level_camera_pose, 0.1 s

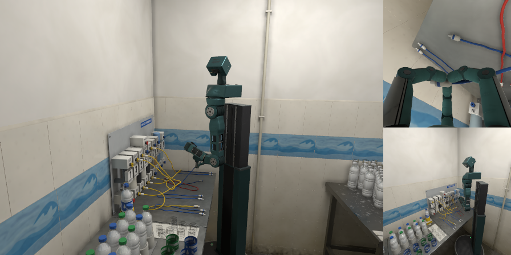R 71 697 1880, 7 86 50, -99 12 -6, 9, tips 0 -10 134, 8 5 133, -17 10 138. Base. Camera 849, 0 20 98, 100 -1 0
R518674720507586550401512494009t500500500i500500500m500500500 B500500500

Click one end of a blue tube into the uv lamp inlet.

R515659722506576564403518487000t500512490i482489484m527485477
